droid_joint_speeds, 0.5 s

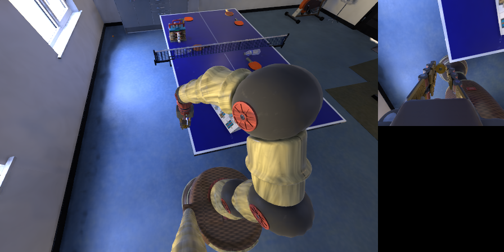R joints -25 -3 34 106 0 43 25, 445 190 339, 0 0 -100, -1 -100 0, 25. Torso joints 324. Base. Head -3 60. Camera 42 188 1038, 49 -3 -87, -5 -100 0

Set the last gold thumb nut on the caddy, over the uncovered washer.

[0.01, 0.00, 0.00, 0.00, 0.00, 0.00, -0.01, 1.00, 0.000, -0.003, 0.233, -0.401, 0.00, 0.00]
